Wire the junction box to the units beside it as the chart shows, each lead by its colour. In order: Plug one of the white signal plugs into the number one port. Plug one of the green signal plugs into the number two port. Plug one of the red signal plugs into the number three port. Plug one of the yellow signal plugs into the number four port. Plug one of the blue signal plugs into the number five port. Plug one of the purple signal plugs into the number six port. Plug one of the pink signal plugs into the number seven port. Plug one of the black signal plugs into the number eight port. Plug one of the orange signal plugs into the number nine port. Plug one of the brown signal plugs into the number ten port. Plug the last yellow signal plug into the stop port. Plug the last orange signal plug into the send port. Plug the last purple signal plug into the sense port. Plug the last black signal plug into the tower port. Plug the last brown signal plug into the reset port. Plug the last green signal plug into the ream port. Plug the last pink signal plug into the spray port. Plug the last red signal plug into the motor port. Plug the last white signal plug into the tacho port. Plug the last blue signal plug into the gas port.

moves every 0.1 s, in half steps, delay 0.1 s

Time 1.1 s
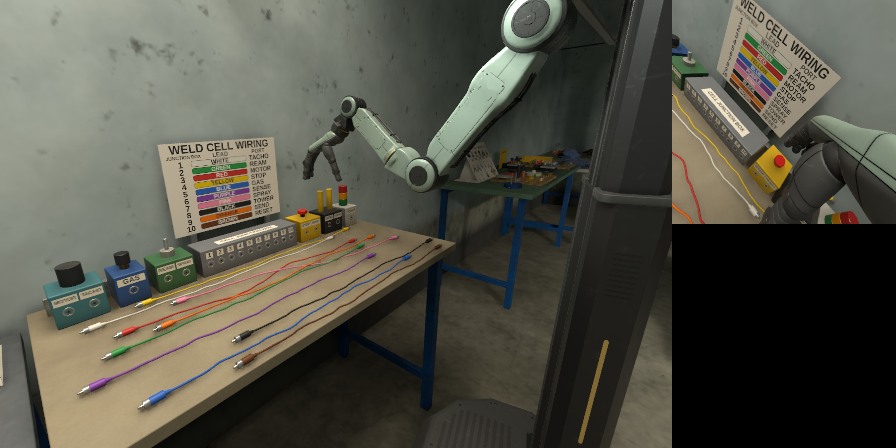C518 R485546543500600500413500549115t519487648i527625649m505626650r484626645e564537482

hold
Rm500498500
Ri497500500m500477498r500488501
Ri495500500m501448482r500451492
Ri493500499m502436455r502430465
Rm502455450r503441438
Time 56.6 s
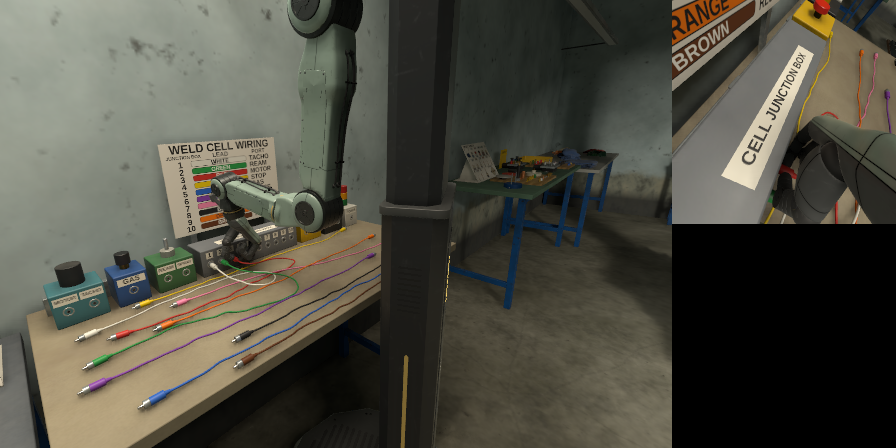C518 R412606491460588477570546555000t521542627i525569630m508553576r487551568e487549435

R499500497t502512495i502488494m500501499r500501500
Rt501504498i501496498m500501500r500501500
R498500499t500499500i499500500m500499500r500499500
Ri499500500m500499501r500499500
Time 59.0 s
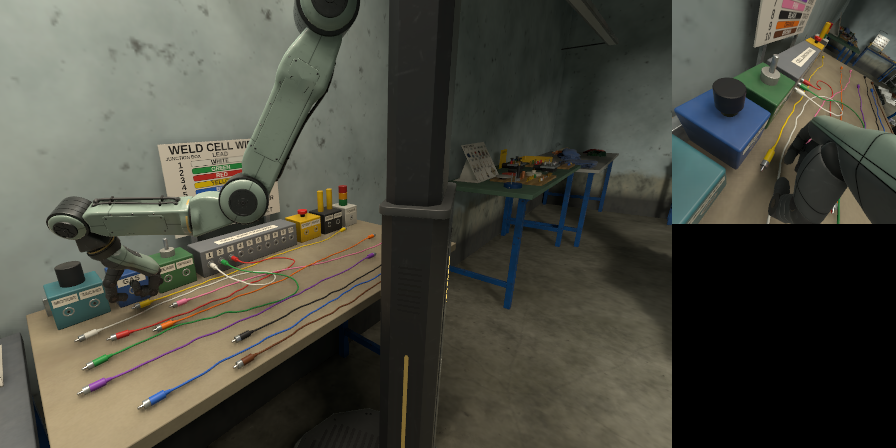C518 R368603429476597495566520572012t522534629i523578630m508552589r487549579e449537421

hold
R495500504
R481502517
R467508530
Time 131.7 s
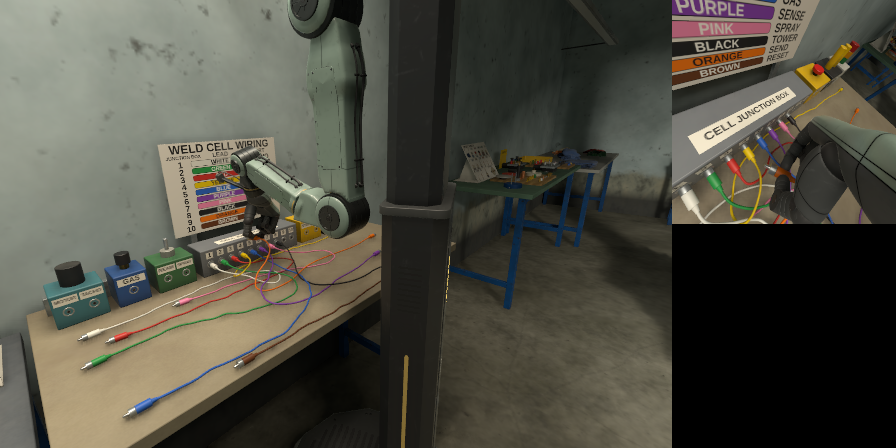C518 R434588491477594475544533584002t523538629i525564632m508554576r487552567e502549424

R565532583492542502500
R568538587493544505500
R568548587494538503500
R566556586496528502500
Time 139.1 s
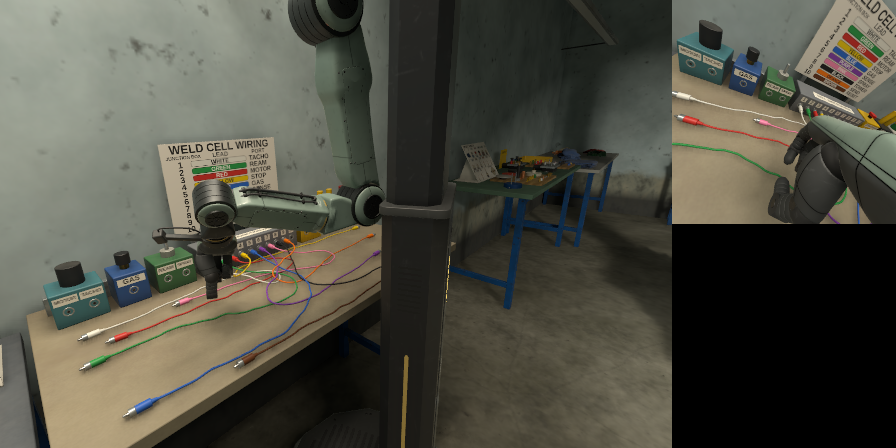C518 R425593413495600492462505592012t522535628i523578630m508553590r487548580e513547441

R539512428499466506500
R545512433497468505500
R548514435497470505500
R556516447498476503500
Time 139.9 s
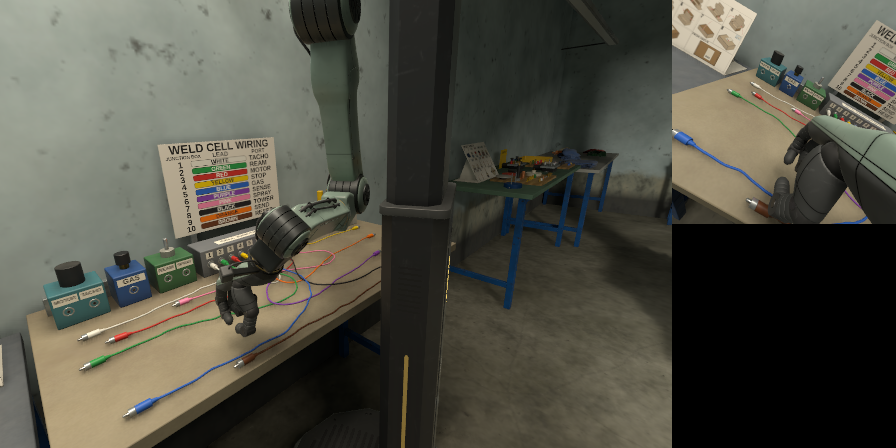C518 R447599388489599491429499571012t522535628i523578630m508553590r487548580e505545457

R538530498
R518518501
hold
hold
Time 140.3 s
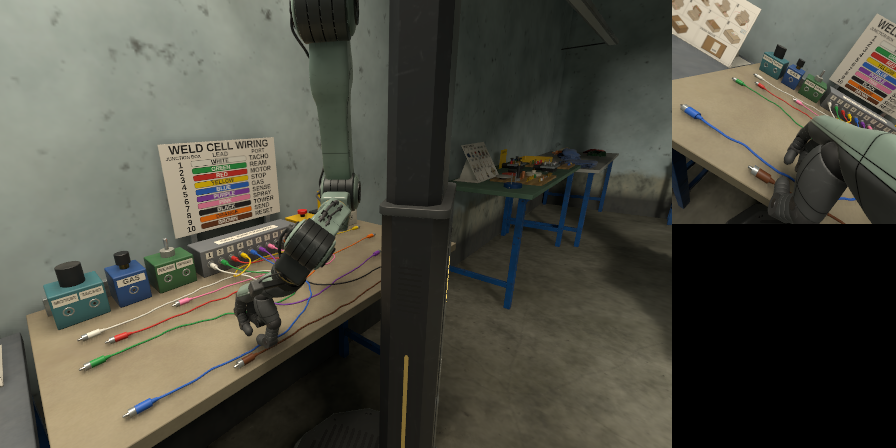C518 R455604388489599490428499569012t522535628i523578630m508553590r487548580e501544460

hold
R490508490498502499500
R481520480
R484532479500502500500
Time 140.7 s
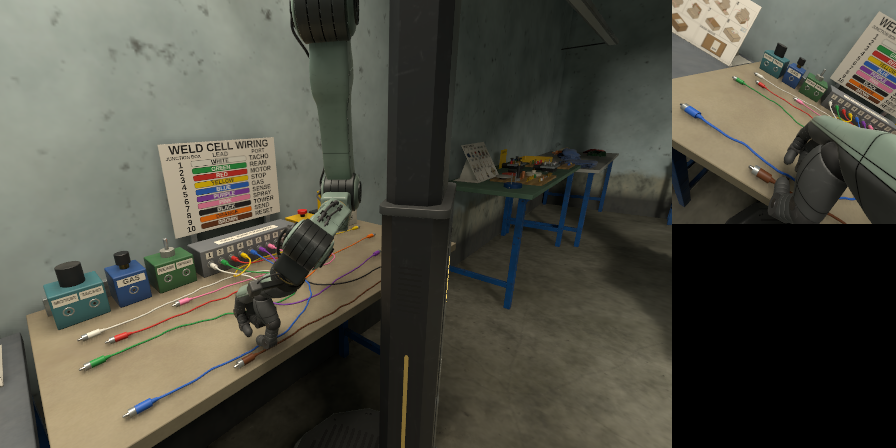C518 R455605387490599490428500570012t522535628i523578630m508553590r487548580e502544459

R491538488500502500500
R496538495500502500500
R498532499
R500518500
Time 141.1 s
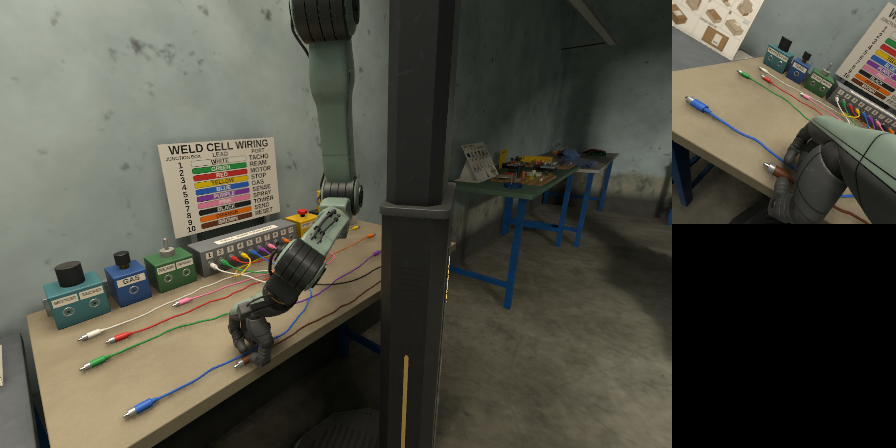C518 R452613384490599490429500571012t522535628i523578630m508553590r487548580e502546454

Ri500500501
hold
Ri499501502
Rt500501500i499500502
Rt500505500i500497501
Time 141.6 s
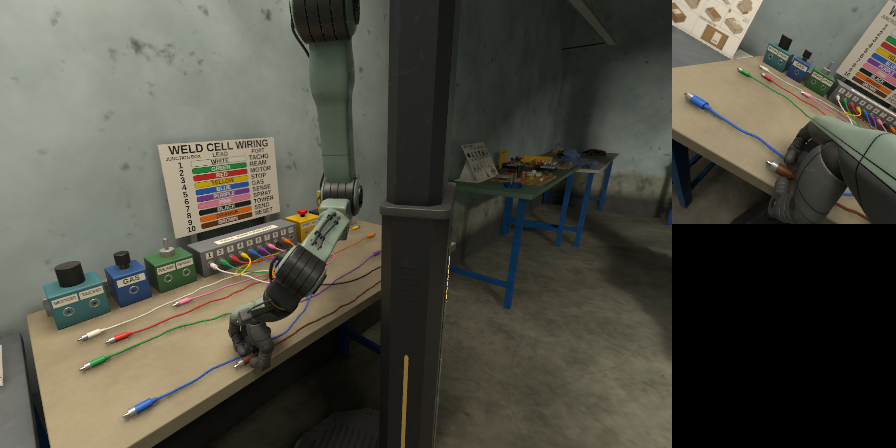C518 R452615384490599490430500571011t522535628i523578629m508553590r487548580e502546454

Ri500497501
Ri500501501
hold
hold
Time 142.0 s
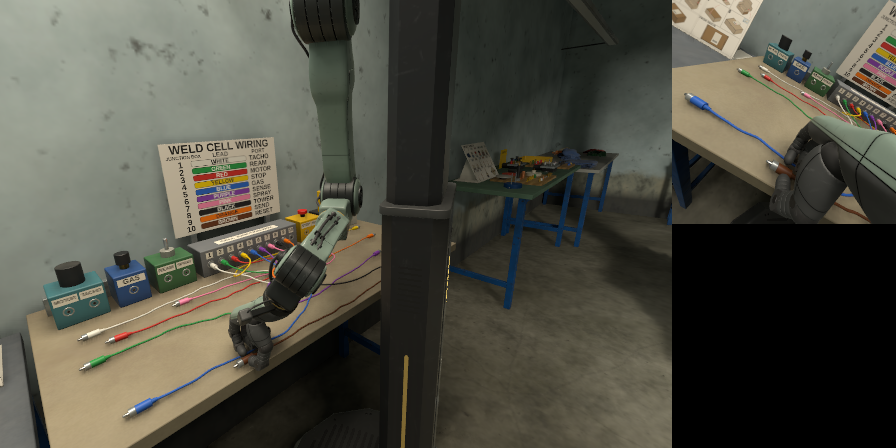C518 R452615384490599490429500571006t522539628i524577629m508553590r487548580e502546454

Rt500501500
Ri499501501
hold
Rt500501500
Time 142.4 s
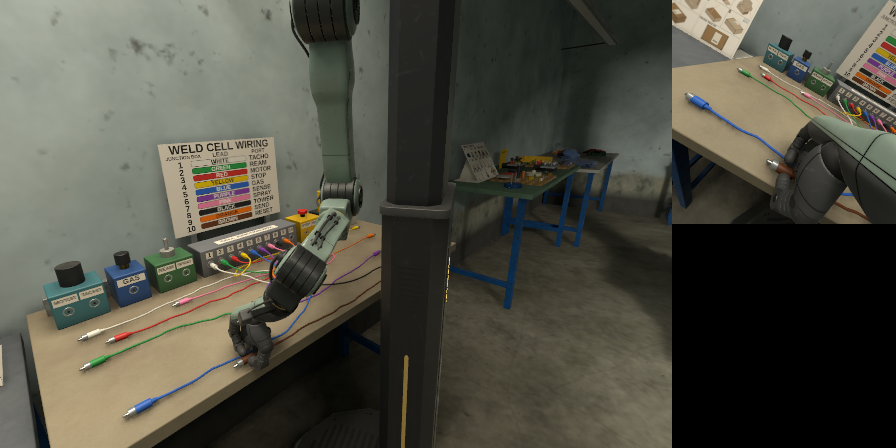C518 R452615384490599490429500571006t522540628i523578629m508553590r487548580e502546454

Rt500502500i500502501
hold
Rt500502500
R500506500i499502502
Rt500502500
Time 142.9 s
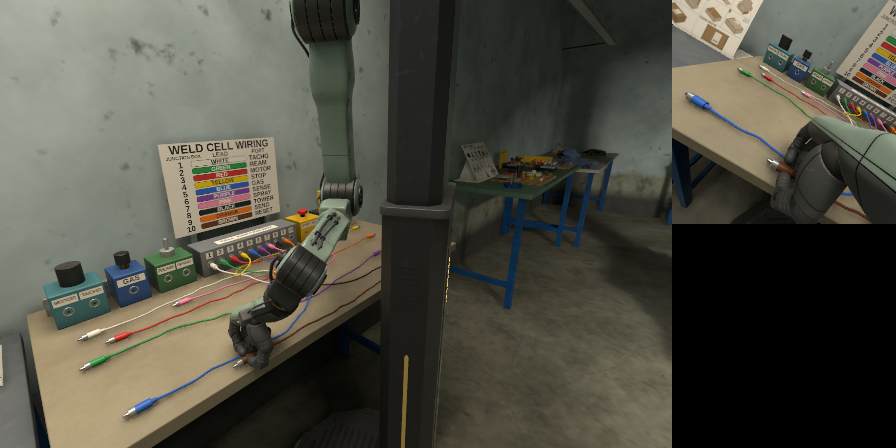C518 R452615384490599490429500571004t522542629i524579629m508553590r487548580e502546454

hold
hold
Rt500502500
hold
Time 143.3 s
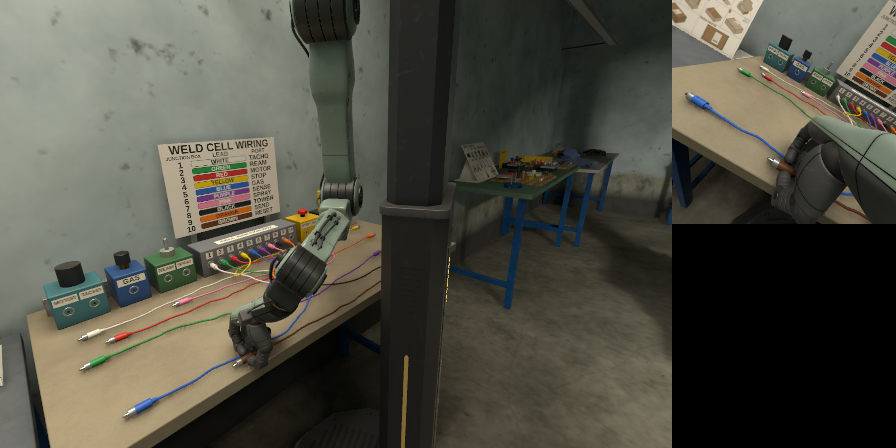C518 R452615384490599490429500571003t523544629i523579629m508553590r487548580e502546453

hold
Rt500502500
hold
hold
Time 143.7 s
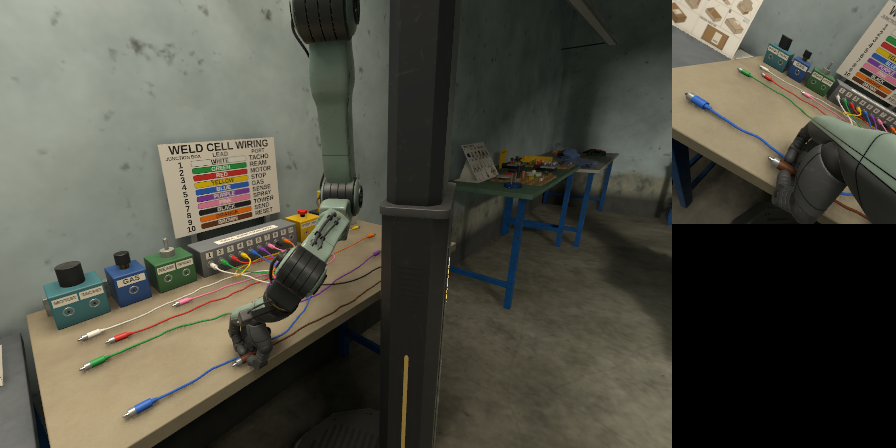C518 R452615384490599490429500571001t523545629i523579629m508553590r487548580e502546453

Rt500502500
hold
Rt500502500
Rt500500498i500499501m500500499
Rt501507495i501493498m500500496r500501497
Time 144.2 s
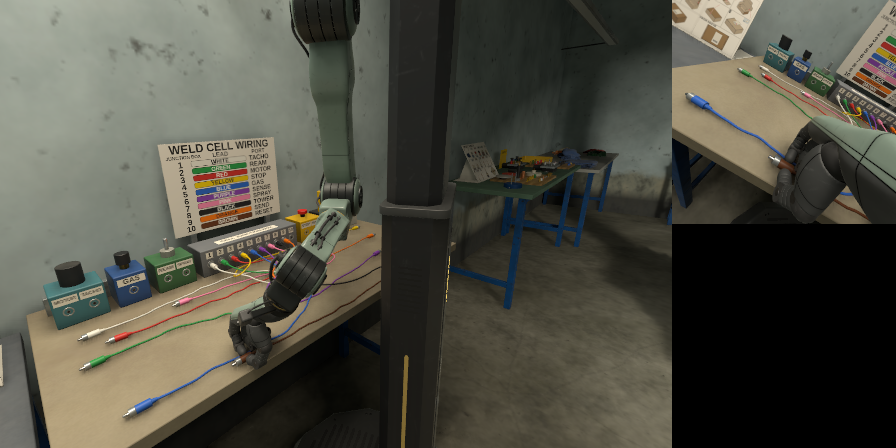C518 R452615384490599490429500571000t523548629i523579629m508553590r487548580e502546453

Rt502513492i502487496r500500496
Rt502513492i502486495m500500496
Rm500500496r500500497
Rm500500496r500500497
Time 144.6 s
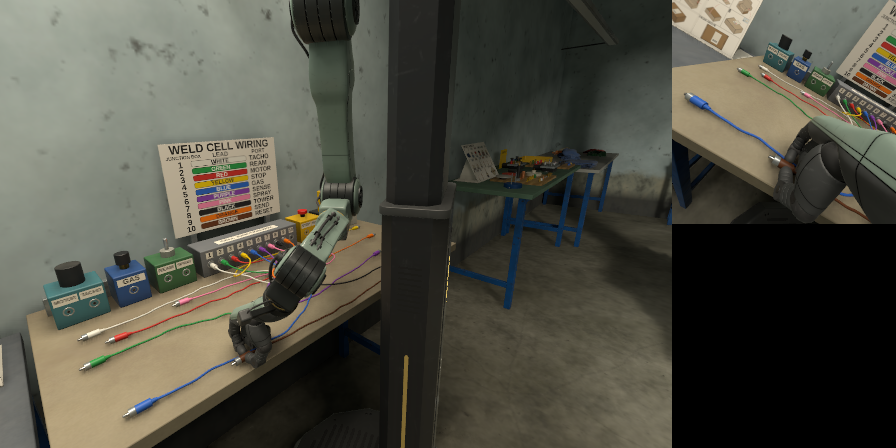C518 R452615384490599490430500571000t523550626i524577628m508553584r487548575e502546454

Rm500500496r500500497
Rm500500496r500501497
Rm500500496r500501497
R501502498
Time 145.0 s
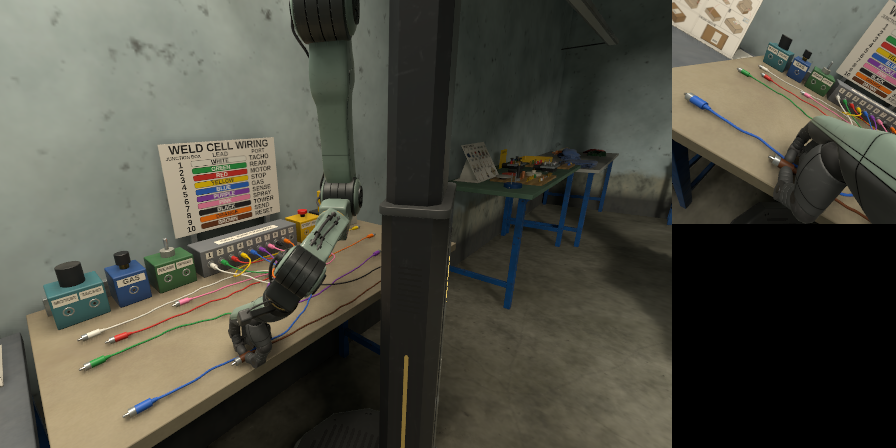C518 R452615384490599490430500571000t523550626i524577628m508553580r487549572e502546454

R495480501m500501497r500501497
R483454506
R459434520500504500500
R436428535500510500500i502487495r500502499
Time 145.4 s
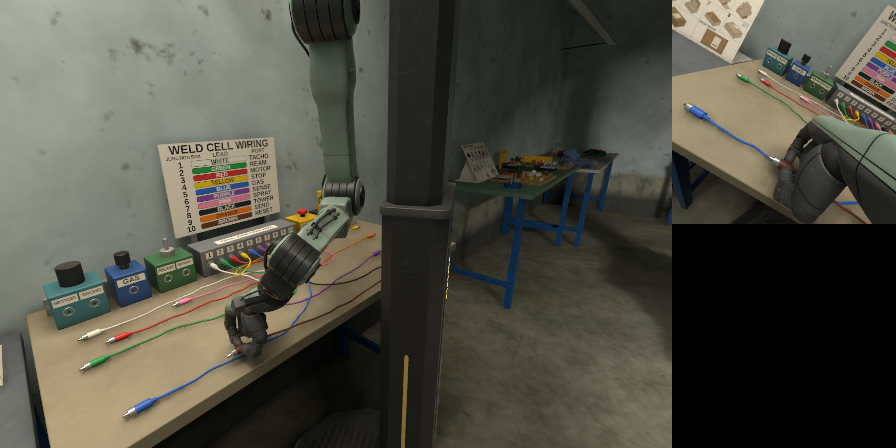C518 R449608385490599490430500571000t523549626i524576629m508554576r487550569e503546454

R431438548500516500500
R435452557502522501500
R440460565502526501500
R448466572502530501500
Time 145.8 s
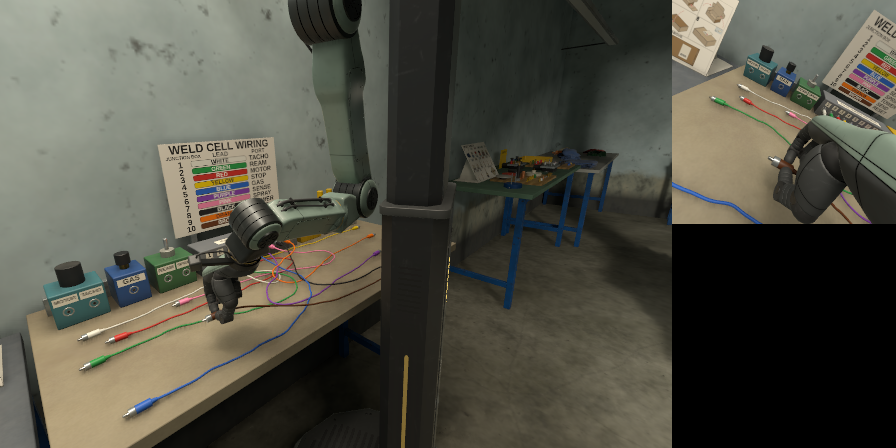C518 R434595396490599491440502580000t523549627i524576629m508554576r487552568e510546451

R454470577501534498500
R459472580501534498500
R463474580500534500500
R467478582500534500500
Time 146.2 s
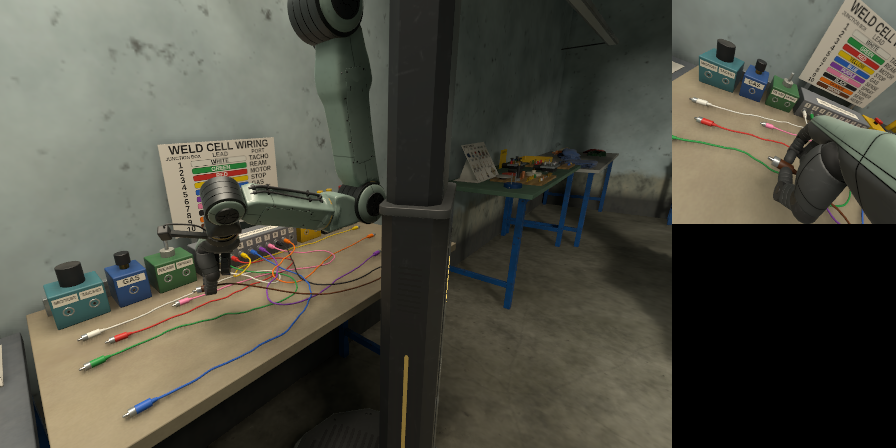C518 R424589413491599492461504592000t523549627i524576629m508554576r487552568e513547443

R472480585498534499500
R477482586497534498500
R480486588497532498500
R486488589498532499500
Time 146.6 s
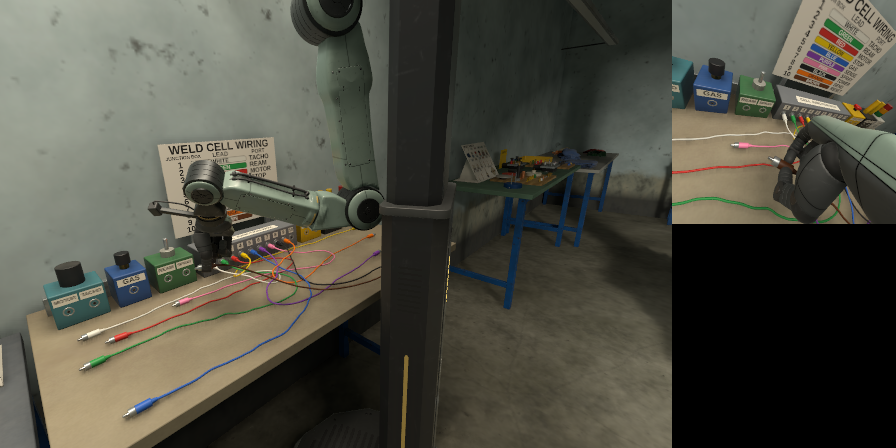C518 R418584432490599490485508599000t523549627i524576629m508554576r487552568e512548435

R492488590497532498500
R496490592494532499500
R502494593494534499500
R507494594494534499500
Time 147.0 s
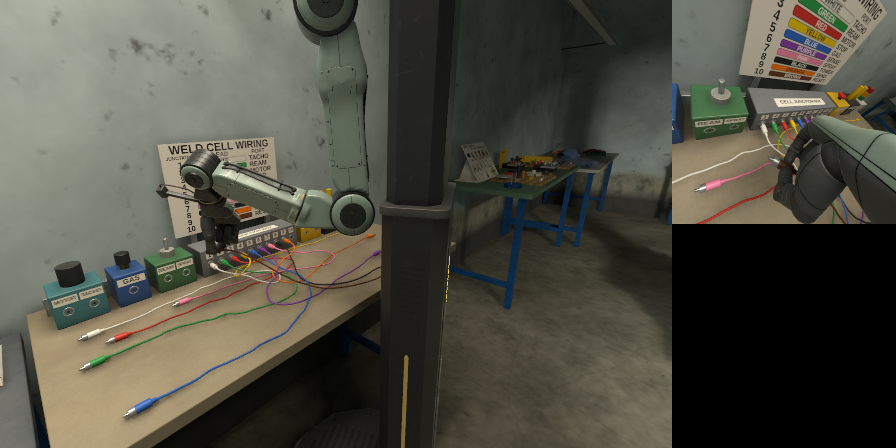C518 R416582452489599487509514599000t523549627i524576629m508554576r487552568e507549429

R514498593493532501500
R518500593492532502500
R524502592492534502500
R531504591492534502500
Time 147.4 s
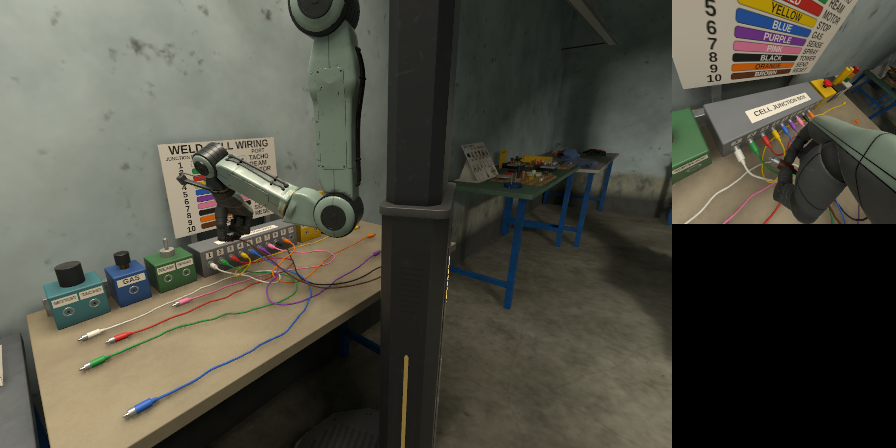C518 R419582473484597482533522592000t523549627i524576629m508554576r487552568e500549428

R538510591489532503500
R544512589490532506500
R548516585490532506500
R552518583490532506500
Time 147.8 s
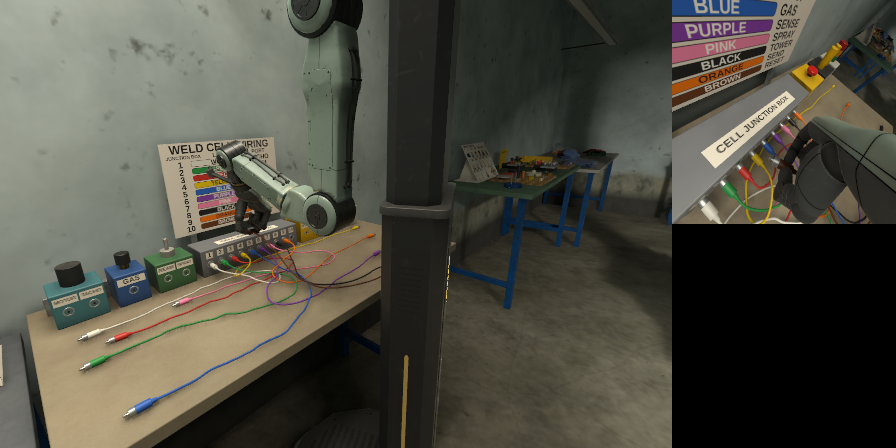C518 R427584492476594478553532579000t523549627i524576629m508554576r487552568e494549430

R558524579489532507500
R564528578491530508500
R573534578493524508500
R580542578494520506500
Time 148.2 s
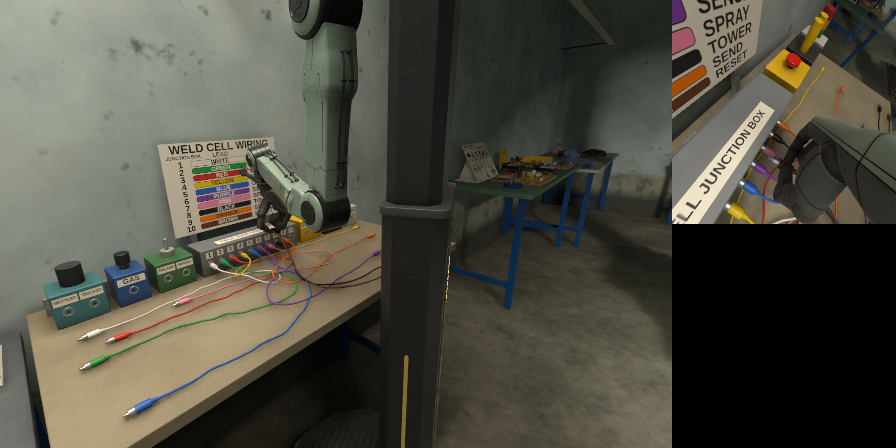C518 R440589510465590476566543562000t523549627i524576629m508554576r487552568e491549434

R585550574498514503500
R583556568500508500500
R562554553
R536546539
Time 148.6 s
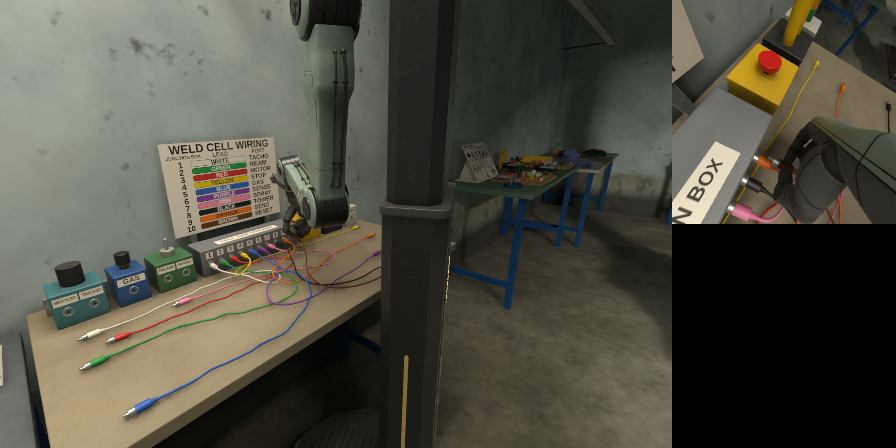C518 R457600526459588476569547554000t523549627i524576629m508554576r487552568e492548439

R513530521503502499500
R503512506
hold
hold
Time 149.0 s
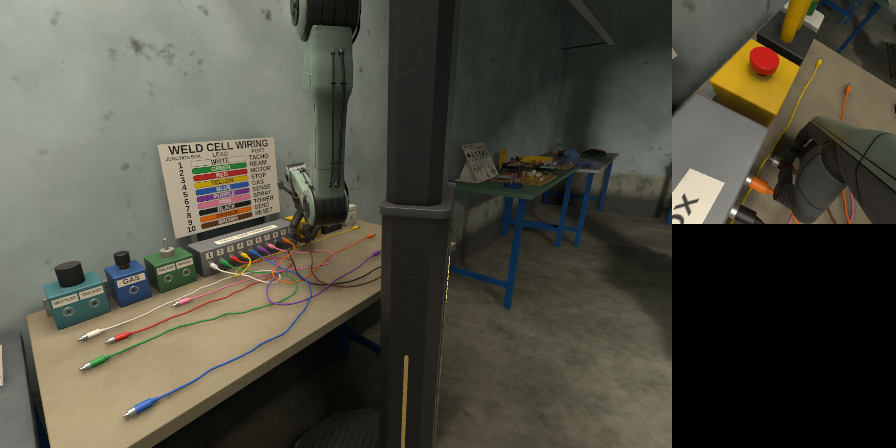C518 R460605530459588476570547554000t523549627i524576629m508554576r487552568e492548442

R497500501501500498500
R496500502
R496500502501500498500
hold
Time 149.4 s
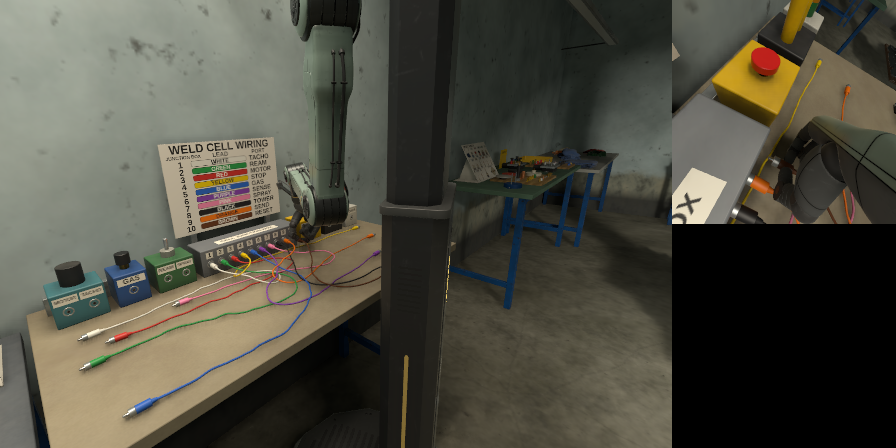C518 R460605530460589477570546555000t523549627i524576629m508554576r487552568e491548442

hold
hold
R496500507500498500500
R492500514501496503500
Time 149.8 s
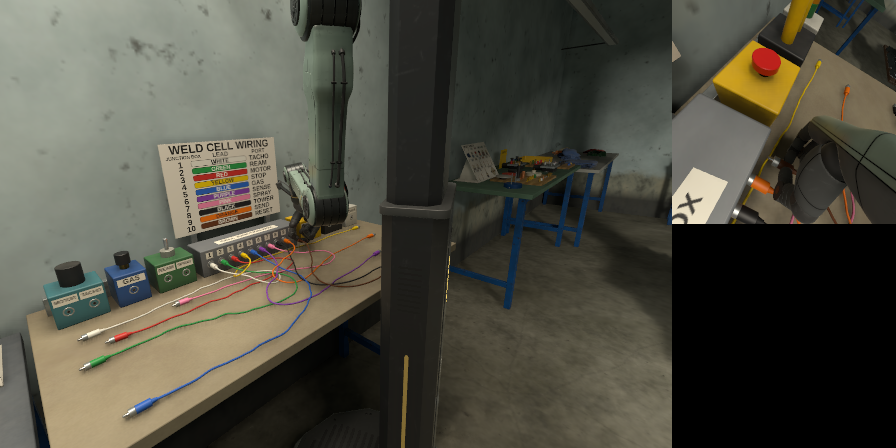C518 R460605530460589477570545555000t523549627i524576629m508554576r487552568e491548442

R489500515501496503500
R490500513
R490500510
R490500510
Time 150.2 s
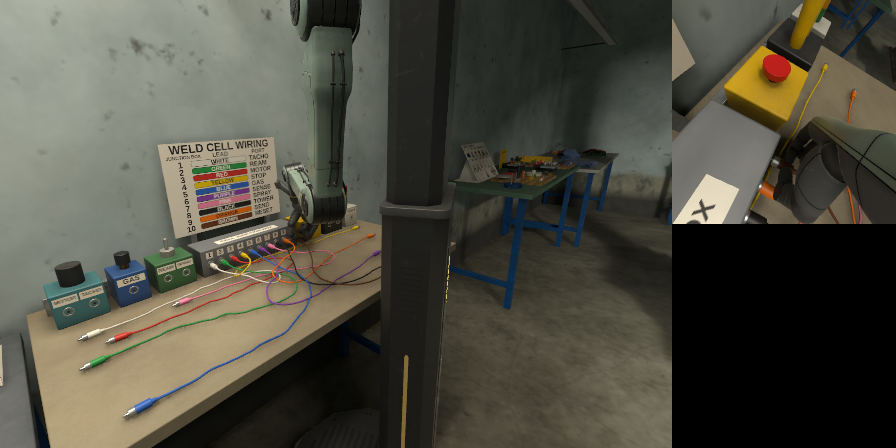C518 R457605533460589477569546556000t523549627i524576629m508554576r487552568e490548445

R490498510
R489498512
R486498513
R485498514
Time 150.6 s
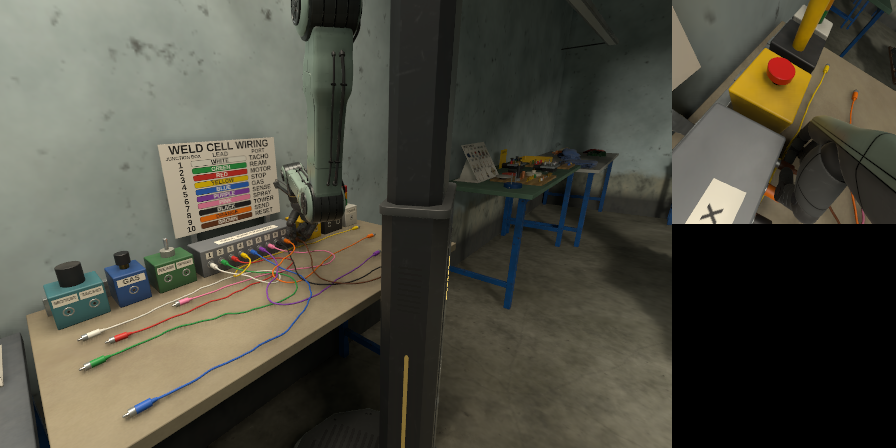C518 R456605535460589477569546556000t521549627i524576629m508554576r487552568e489547447

R484498516
R484498516
R486498513
hold
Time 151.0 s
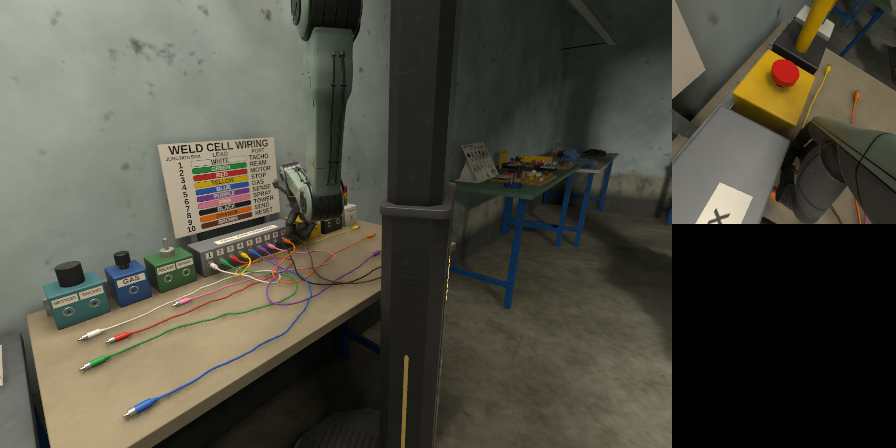C518 R455605536460589476569546556000t520550626i524576629m508554576r487552568e489547448

hold
R493496505
R498496499
R502498497
